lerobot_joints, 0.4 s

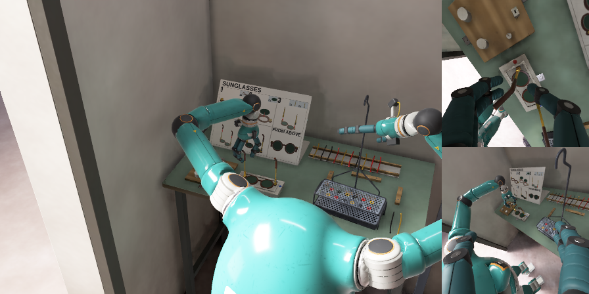R joints 98 59 -17 117 -69 82 -43, 335 -29 483, 23 78 -58, 78 -51 -37, 126, tips 0 -75 146, 12 74 147, -12 74 147. L joints 82 91 -70 92 -79 92 1, 437 457 131, -11 3 -99, 94 -34 -11, 39, tips 0 29 145, 12 -28 147, -12 -27 146. Torso joints 469. Base. Camera -856 -442 1312, 64 50 -58, 60 -80 -3
{"right_j1.pos": 98.0, "right_j2.pos": 59.1, "right_j3.pos": -17.3, "right_j4.pos": 117.2, "right_j5.pos": -69.2, "right_j6.pos": 82.2, "right_j7.pos": -42.7, "right_grip.pos": 100, "right_thumb_x.pos": 0.0, "right_thumb_y.pos": -74.9, "right_thumb_z.pos": 145.6, "right_index_x.pos": 11.5, "right_index_y.pos": 73.6, "right_index_z.pos": 146.7, "right_middle_x.pos": -11.5, "right_middle_y.pos": 73.6, "right_middle_z.pos": 146.7, "left_j1.pos": 81.6, "left_j2.pos": 90.5, "left_j3.pos": -70.1, "left_j4.pos": 91.9, "left_j5.pos": -79.0, "left_j6.pos": 91.6, "left_j7.pos": 0.8, "left_grip.pos": 31, "left_thumb_x.pos": 0.0, "left_thumb_y.pos": 28.7, "left_thumb_z.pos": 145.4, "left_index_x.pos": 11.5, "left_index_y.pos": -28.4, "left_index_z.pos": 146.5, "left_middle_x.pos": -11.5, "left_middle_y.pos": -26.9, "left_middle_z.pos": 146.3, "t1.pos": 469.4, "forward.pos": 0.0, "left.pos": 0.0, "turn_left.pos": 0.0}

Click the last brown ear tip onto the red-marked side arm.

{"right_j1.pos": 98.1, "right_j2.pos": 59.1, "right_j3.pos": -17.2, "right_j4.pos": 117.2, "right_j5.pos": -69.1, "right_j6.pos": 82.3, "right_j7.pos": -42.7, "right_grip.pos": 100, "right_thumb_x.pos": 0.0, "right_thumb_y.pos": -74.9, "right_thumb_z.pos": 145.6, "right_index_x.pos": 11.5, "right_index_y.pos": 73.6, "right_index_z.pos": 146.8, "right_middle_x.pos": -11.5, "right_middle_y.pos": 73.6, "right_middle_z.pos": 146.8, "left_j1.pos": 87.2, "left_j2.pos": 92.7, "left_j3.pos": -71.8, "left_j4.pos": 92.9, "left_j5.pos": -76.8, "left_j6.pos": 95.2, "left_j7.pos": 0.8, "left_grip.pos": 47, "left_thumb_x.pos": 0.0, "left_thumb_y.pos": 38.7, "left_thumb_z.pos": 145.4, "left_index_x.pos": 11.5, "left_index_y.pos": -38.4, "left_index_z.pos": 146.5, "left_middle_x.pos": -11.5, "left_middle_y.pos": -37.9, "left_middle_z.pos": 146.3, "t1.pos": 469.0, "forward.pos": 0.1, "left.pos": 0.0, "turn_left.pos": 0.0}
